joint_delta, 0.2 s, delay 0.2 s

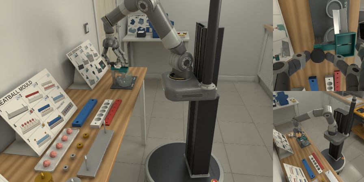R joints -24 26 -66 107 6 76 128, 488 -238 1046, 0 0 -100, -93 37 0, 33, tips 0 -31 176, 30 95 176, 0 25 178, -30 95 176. Torso joints 733. Base. Camera 331 1247 1556, 0 -89 -45, -100 2 -5

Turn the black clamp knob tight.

R578448616498437472146509t500497500i500511494m500505500r500510494 B500500500
